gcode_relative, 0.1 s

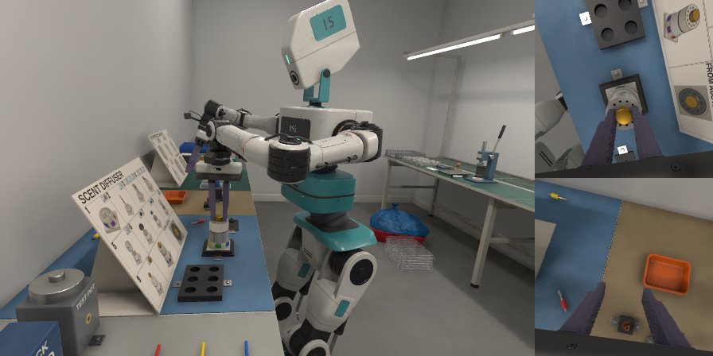R 438 -329 179, 37 -8 -93, -21 -98 0, 60. L 414 58 110, 0 0 -100, 91 -41 0, 25. Base. Camera 641 918 449, -39 -89 -24, -92 39 5

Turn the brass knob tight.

T2 G91 G1 X-0.2 Y0.4 Z0.1 A0.2 B0.1 C-3.0 S0.0
